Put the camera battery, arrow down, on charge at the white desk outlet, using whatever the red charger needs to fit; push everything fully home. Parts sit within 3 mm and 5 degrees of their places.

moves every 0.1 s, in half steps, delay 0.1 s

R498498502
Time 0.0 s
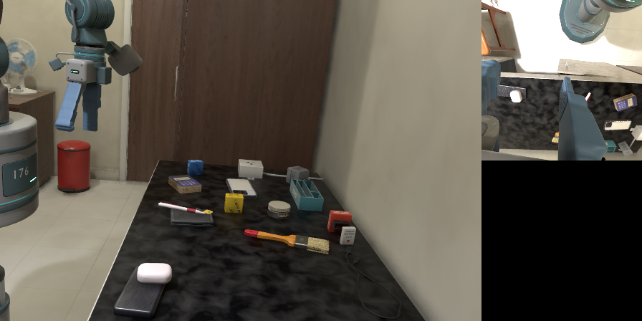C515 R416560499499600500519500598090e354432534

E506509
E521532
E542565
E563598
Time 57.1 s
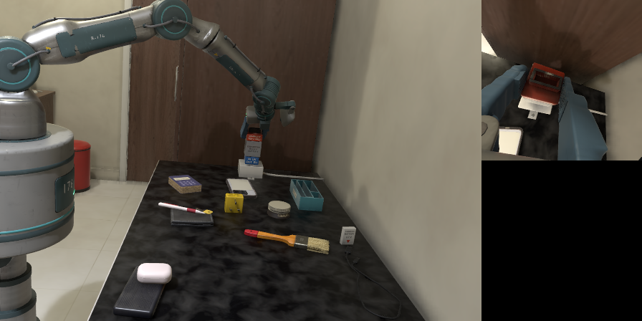C515 R526585647506569572599488504057e447493566

R496492499
R496490499
hold
hold
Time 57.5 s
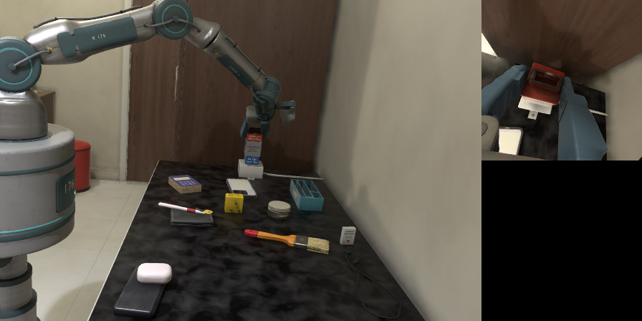C515 R526585647505569572599488504057e447492566

R496494497500500500500
hold
hold
hold
R496496497500500500500
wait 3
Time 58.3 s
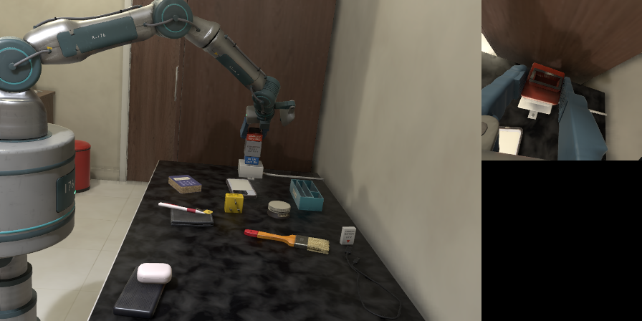C515 R526585647506569572599487504057e447492566

R498496498502500500514
R498494500502500502500
R498492500504500503500
R496494499504500503500
hold
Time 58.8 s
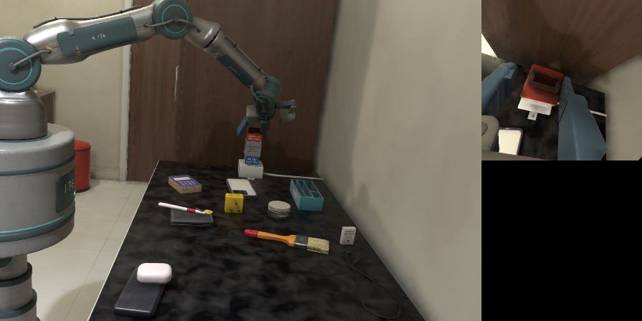C515 R526584648505568573599488504071e447493566

hold
R499494494
R501480484499500496500
R502462474497498491500
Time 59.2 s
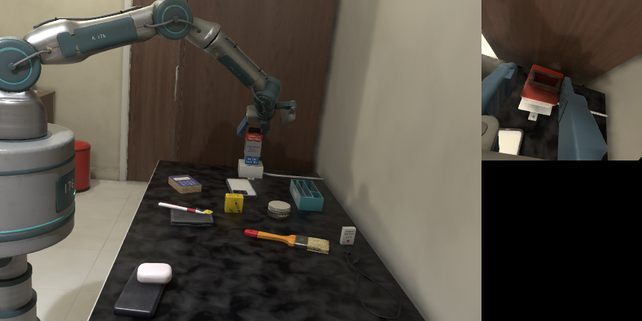C515 R527584647505568573599489504071e447493566

R502442464495492481500
R505436452493486472500
R511444433488482466500
R518462411483480462500
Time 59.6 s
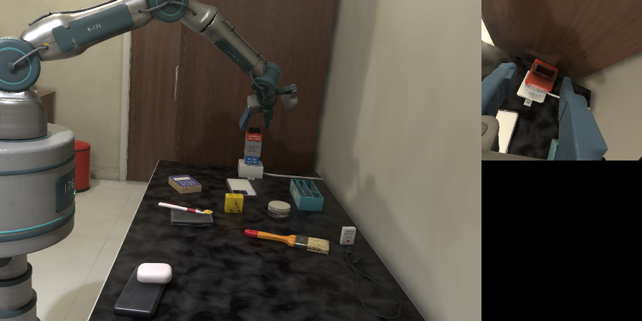C515 R528573639511570571596473512071e444482562

R524482397481480463500
R528496394480480466500
R530506393479482470500
R528510392478482472500
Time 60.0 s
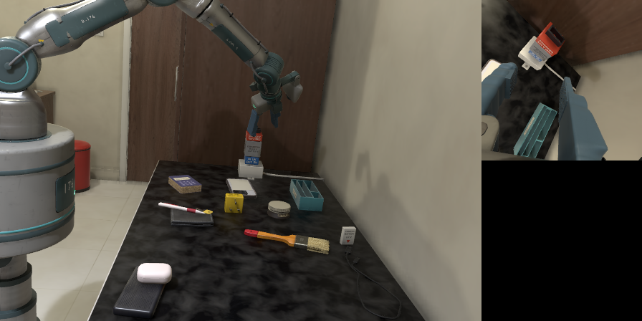C515 R534570617520575563582452531071e442473553

R528512393478482473500
R528512393478484473500
R527514394479484475500
R528514395477482475500
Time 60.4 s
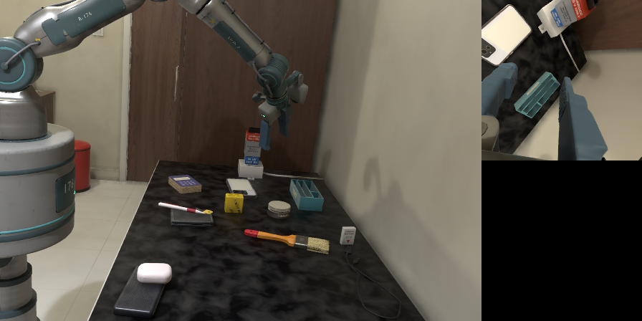C515 R540573594528579554566444549071e443470544

R528514393477482475500
R528514393475482477500
R529514393474482477500
R528514395475480477500
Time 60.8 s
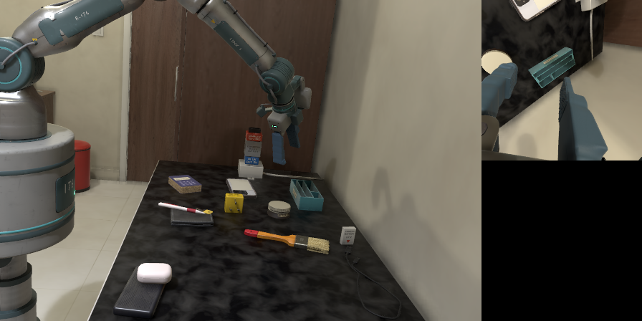C515 R547577572535582544548444567071e444470536

R527514396475480478500
R527514394473480480500
R529512395472482479500
R528514395469480480500
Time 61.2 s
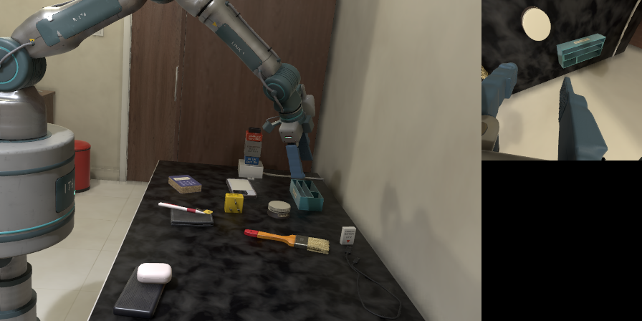C515 R553580549542584534527452583071e446472527

R530516395468478480500
R532522398466476481500
R533530404465474482500
R536536416464472482500
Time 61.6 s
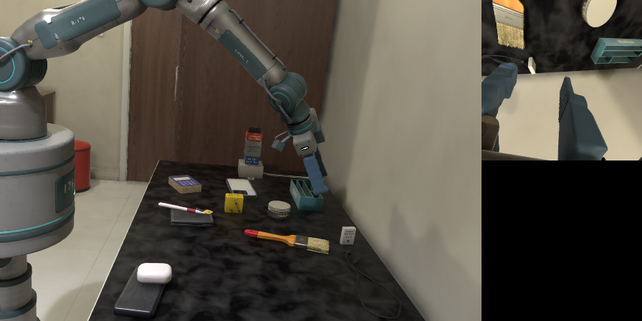C515 R560585527549584523506471596071e448476520

R534544439467472485500
R529548464471474488500
R522548488478478490500
R516538501485484493500
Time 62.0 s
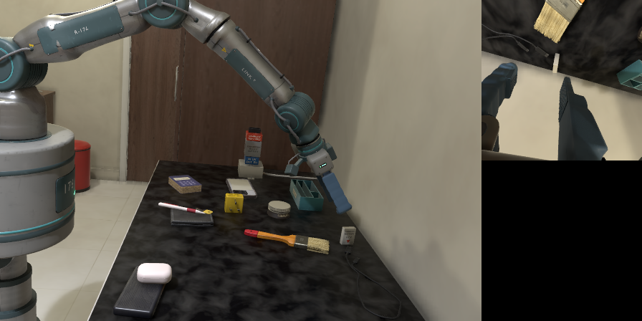C515 R567595515553583514483494598071e453486515

R507520505490492496500
hold
hold
hold
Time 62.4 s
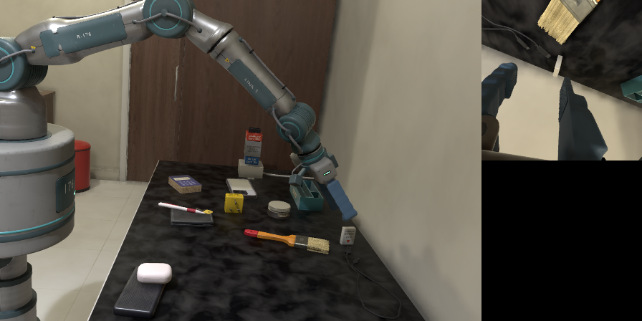C515 R569599515554583513478500597071e456491516

hold
R498498502
R497498503
R497498505
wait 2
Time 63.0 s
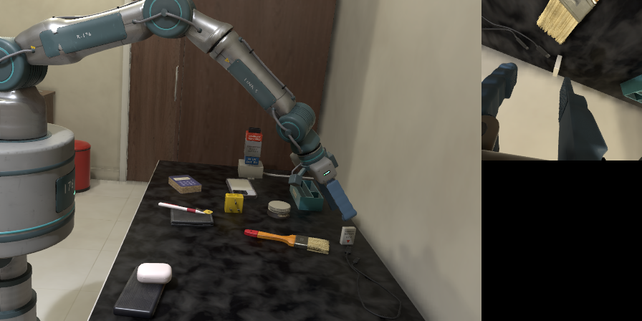C515 R569599516554583513478500598071e456491516

R498500500500500500471
R509518498500498498500
R521540499
R528554502500498498500
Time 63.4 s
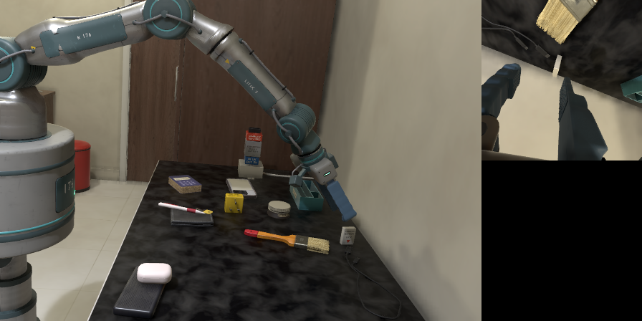C515 R570601516555583513477500597057e456493516

R532554505501498496500
R527544506
R521532507
R509514504
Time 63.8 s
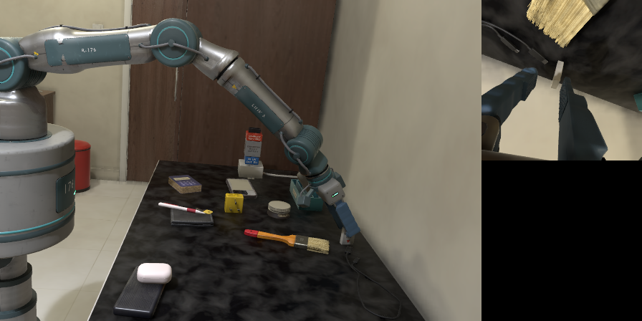C515 R577613516555582514476499597042e461508516

hold
hold
hold
R499498498500500500460
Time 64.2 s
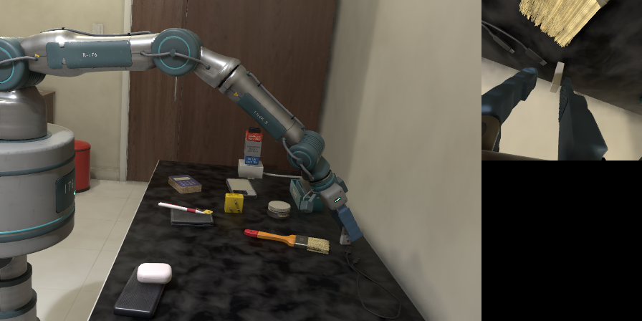C515 R579615516556582514476500597042e461511516

R499498494500500500460
R499498494500500500460
R499496498500500500469
hold
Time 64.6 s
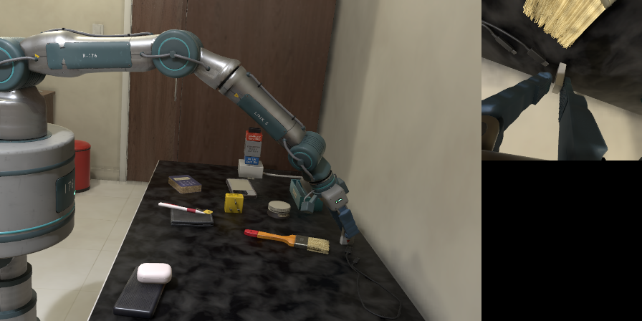C515 R579615515556582514476499597011e461512515

hold
hold
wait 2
R494476501
R491454502
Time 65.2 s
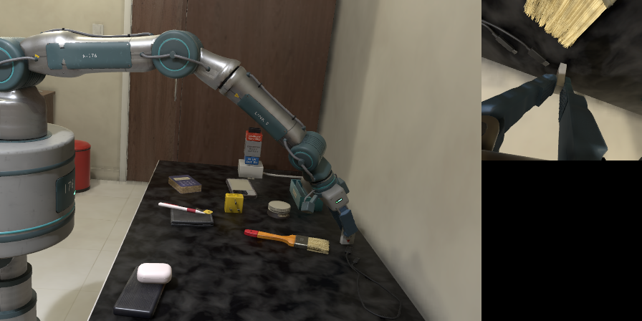C515 R579615515555582514476499597011e461512515

R484436515500502500500
R476432533500504500500
R468432556500504500500
R461440575500504500500
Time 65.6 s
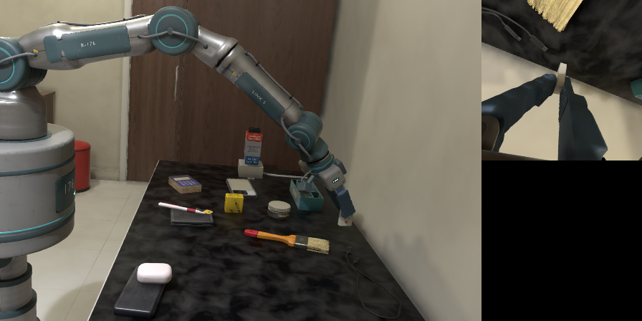C515 R576602520556582513478499598011e459500518

R455448586
R454454593500502502500
R455458593502502502500
R455462593502504500500
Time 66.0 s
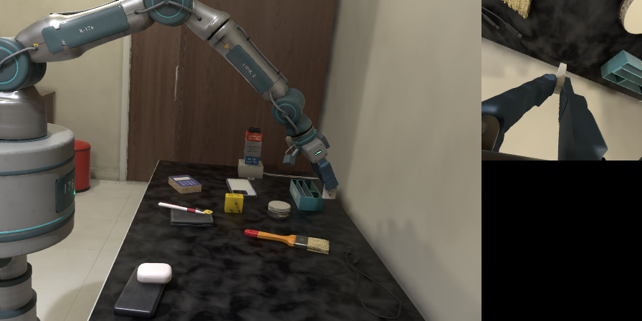C515 R567591539556582512481500598011e453484528

R456464593
R455466596500502500500
R455466596
R455466594502504500500
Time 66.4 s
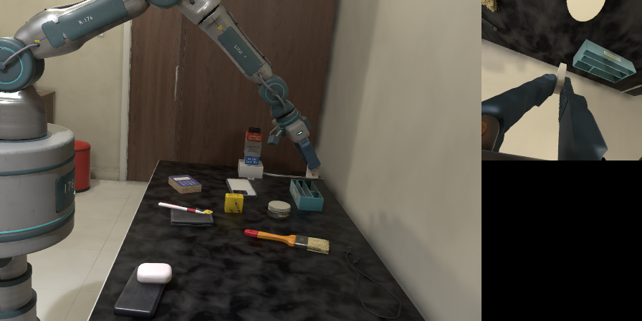C515 R558584559557582511483499598011e446475539

R456466594
R455466594
R453464594500502502500
R454466592500504502500
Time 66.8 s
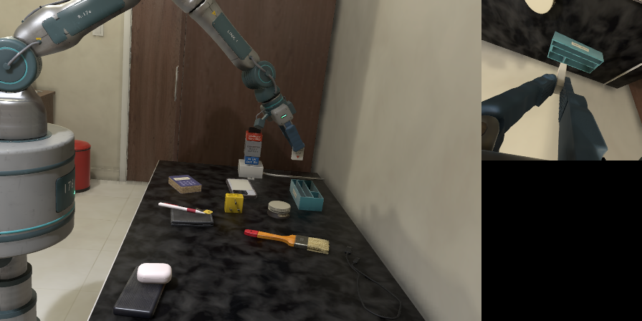C515 R549577580557582510484499599011e439468549

R454466592502504500500
R455466593502504500500
R454466591
R455466591500502500500
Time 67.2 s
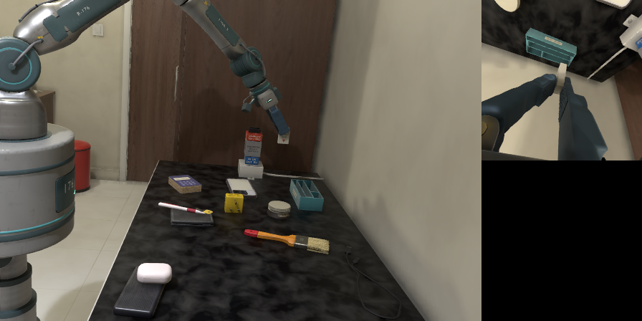C515 R540570600557582508488499599011e432464559

R453466591500502500500
R453466593502502500500
R454468594502502500500
R455470592500504500500
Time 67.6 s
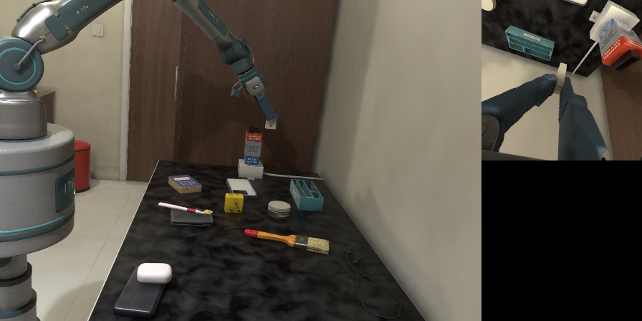C515 R531564621557582507489499599011e426463568

R455478592500504500500
R458486591502502500500
R468506574502502500500
R478524553502504500500
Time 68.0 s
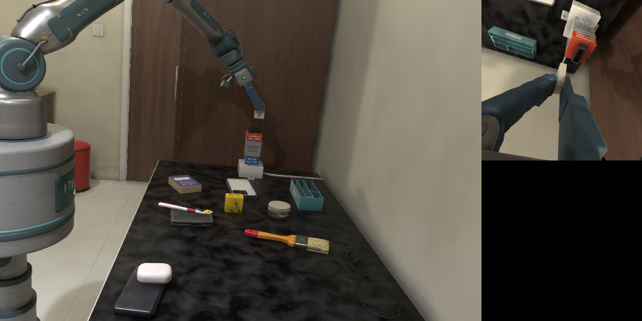C515 R522560641557582506492499600011e421465578

R490536527
R498534508
R498520498
R498504496500500500500
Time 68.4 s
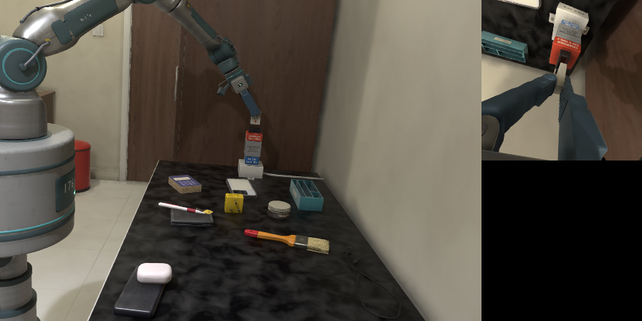C515 R521568646557582505494498600011e421471584

hold
hold
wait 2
R498496496
R498496494
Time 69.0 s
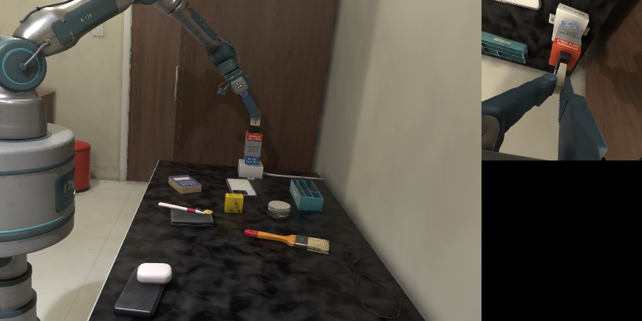C515 R521568646557582505494498600011e422472584

hold
hold
hold
R498502500
R498506502498500498500
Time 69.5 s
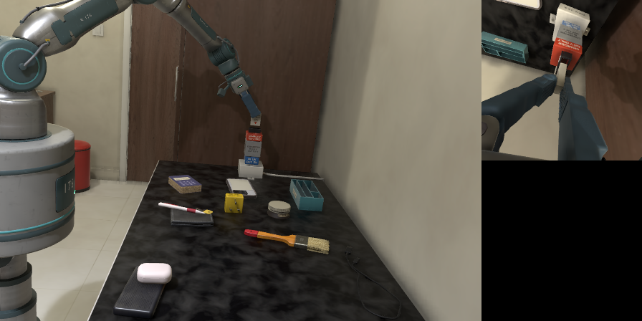C515 R521568646557582505494498600011e422472584

R498508500
R496506498
R496506496
R498504498
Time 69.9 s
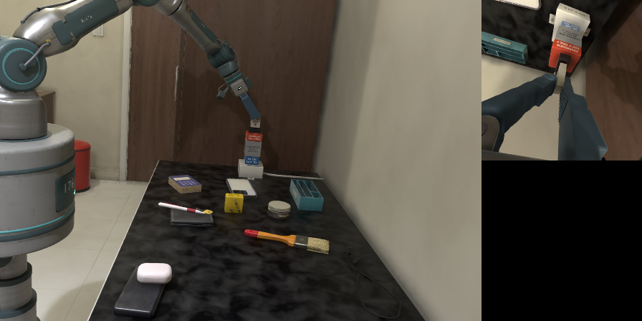C515 R521570646558581504494499600011e422473585

R498506498
R498504498
R496502496
hold
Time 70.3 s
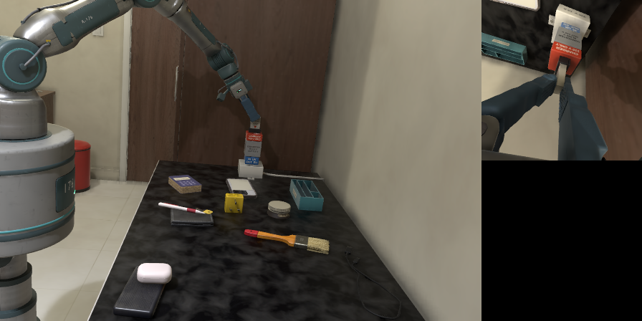C515 R521572646558581504494499600011e422474585

hold
hold
R498504498
R498512498
R498516498
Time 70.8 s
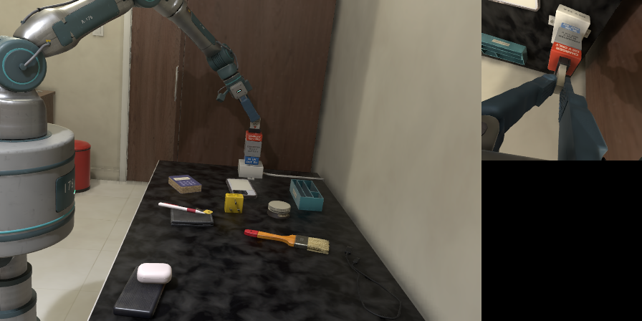C515 R521573646558581504494499600011e422474585

R496514496500500502500
R496518496
R496520496
hold
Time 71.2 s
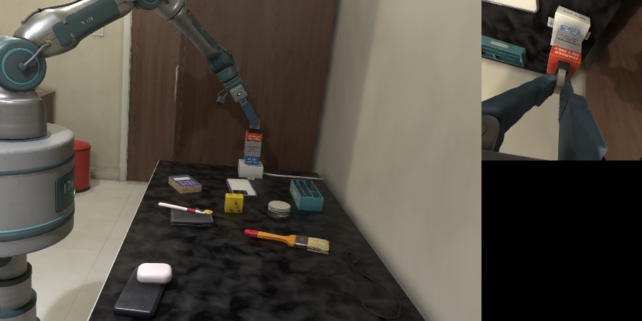C515 R521575646558582504494499600011e423475586

hold
hold
R498510498
R498504498
R498498498
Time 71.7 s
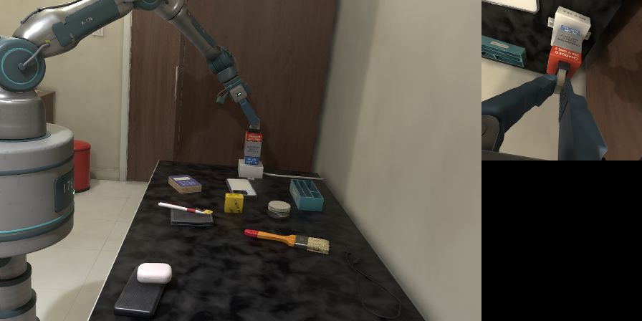C515 R521575646558581504494499600010e423476586

R496494498
hold
hold
R496494498500500500540
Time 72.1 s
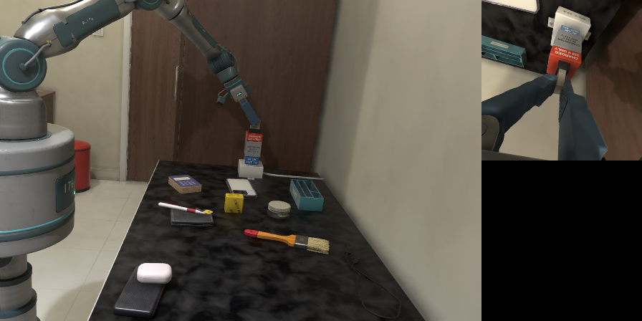C515 R521575646557582504494499600010e423475586

R496494498500500500540
R496494498500500500540
R498496496500500500540
R498496496502500500522
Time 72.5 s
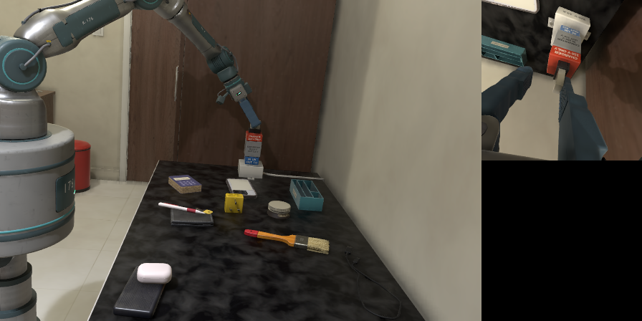C515 R521575646557582504494499600055e423475586

hold
R498496498
hold
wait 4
R492488500
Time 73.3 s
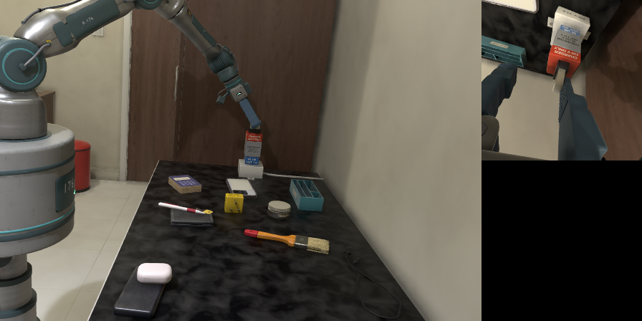C515 R521575646557582505494499600072e423475586

R484472501
R476452503
R472438503
R462430494
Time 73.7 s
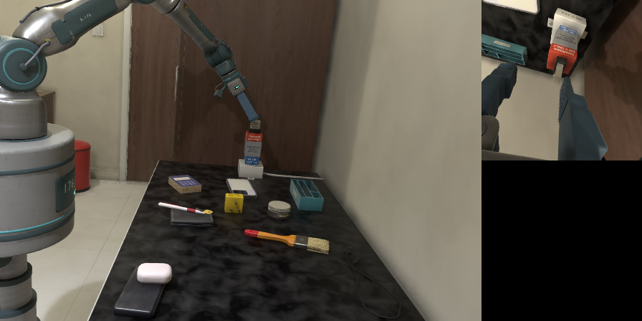C515 R517568647558582505494499600072e420471585

R447428481
R434432467
R426444454
R426460448
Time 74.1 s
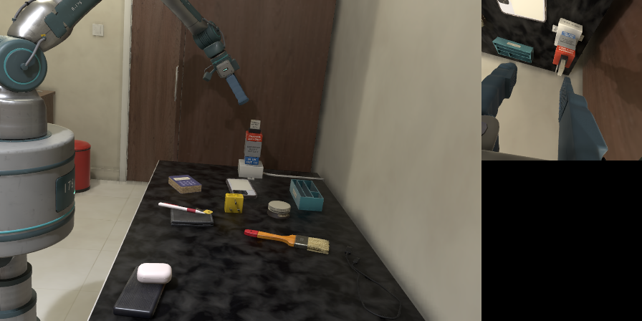C515 R506554643558581505494498600072e411459579

R432472451
R442478457
R454484464
R469488474
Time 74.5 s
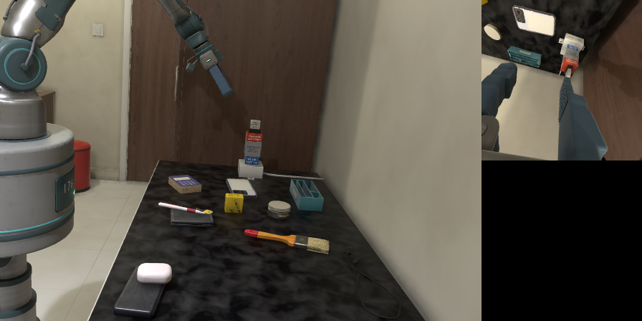C515 R492548634558581505494498600072e401447570

R485494487
hold
hold
hold
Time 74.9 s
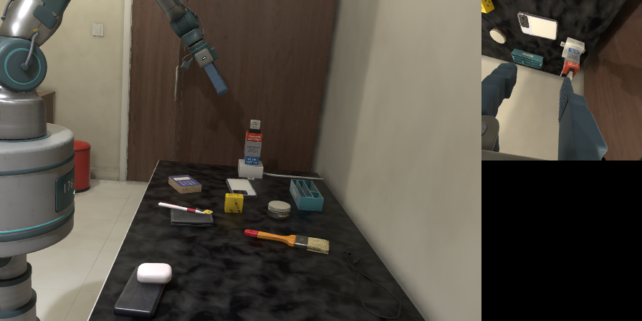C515 R490547632558582505494498600072e398444568

hold
hold
hold
hold
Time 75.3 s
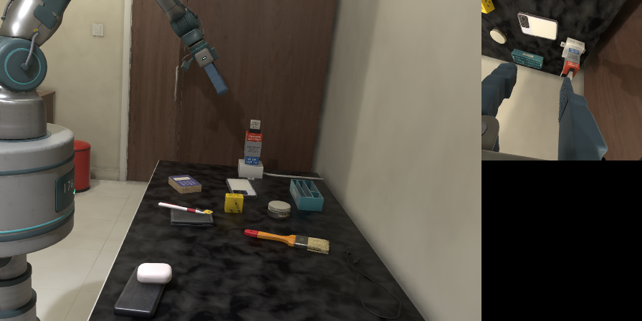C515 R490547631557582505494499600072e398444568

hold
hold
hold
hold
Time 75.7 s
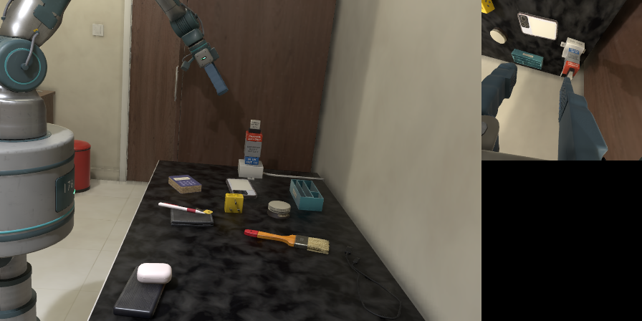C515 R490547631557582505494499600072e398444568

done
